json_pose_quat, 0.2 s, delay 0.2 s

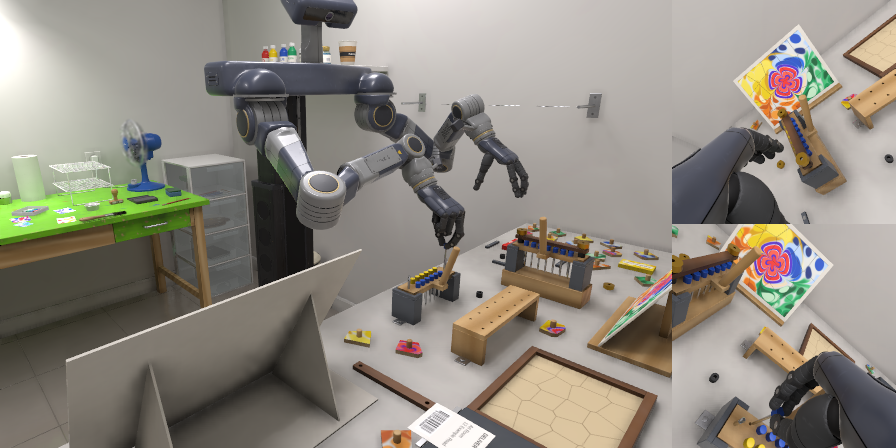R 452 40 158, 0 0 -100, 100 1 0, 2, tips 15 38 124, 24 54 125, 7 56 125, -10 43 56, -22 41 51. L 462 271 249, 0 0 -100, -100 0 0, 96, tips 15 12 123, 21 -106 124, 4 -106 125, -13 -107 122, -28 -104 102. Base. Camera 958 -848 509, -67 68 -29, 71 70 -1
{"right": {"position": [0.452, 0.040, 0.158], "rotation": [0.002, 0.702, 0.712, 0.000], "gripper": 0.002, "thumb": [0.015, 0.038, 0.124], "index": [0.024, 0.054, 0.125], "middle": [0.007, 0.056, 0.125], "ring": [-0.010, 0.043, 0.056], "little": [-0.022, 0.041, 0.051]}, "left": {"position": [0.462, 0.271, 0.249], "rotation": [0.002, 0.707, -0.707, 0.002], "gripper": 0.096, "thumb": [0.015, 0.012, 0.123], "index": [0.021, -0.106, 0.124], "middle": [0.004, -0.106, 0.125], "ring": [-0.013, -0.107, 0.122], "little": [-0.028, -0.104, 0.102]}, "base": [0.000, 0.000, 0.000]}

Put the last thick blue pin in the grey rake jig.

{"right": {"position": [0.455, 0.037, 0.154], "gripper": 0.000, "thumb": [0.016, 0.047, 0.121], "index": [0.023, 0.050, 0.123], "middle": [0.006, 0.050, 0.123], "ring": [-0.011, 0.043, 0.056], "little": [-0.021, 0.041, 0.051]}, "left": {"position": [0.462, 0.270, 0.249]}}
